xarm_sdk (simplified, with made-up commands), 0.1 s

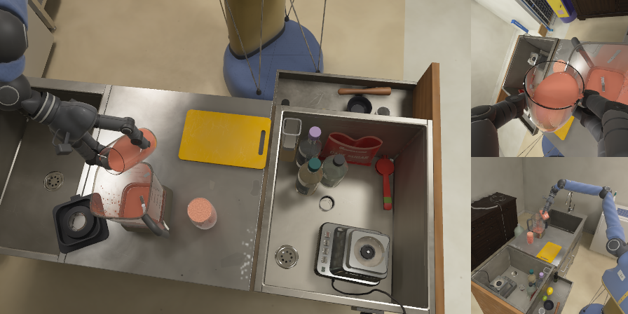R 499 -839 1224, 53 40 -75, -30 -74 -60, 61, tips 0 -41 176, 15 41 178, -15 44 178. Camera 913 -792 2041, -30 15 -94, 60 80 -6
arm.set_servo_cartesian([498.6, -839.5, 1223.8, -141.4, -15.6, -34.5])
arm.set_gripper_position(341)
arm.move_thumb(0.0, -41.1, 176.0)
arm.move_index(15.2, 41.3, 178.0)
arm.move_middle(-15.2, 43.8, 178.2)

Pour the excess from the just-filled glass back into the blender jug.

arm.set_servo_cartesian([499.4, -841.2, 1225.5, -139.3, -12.5, -35.0])
arm.set_gripper_position(260)
arm.move_thumb(0.0, -10.4, 167.0)
arm.move_index(15.2, 15.1, 172.0)
arm.move_middle(-15.2, 18.1, 172.8)
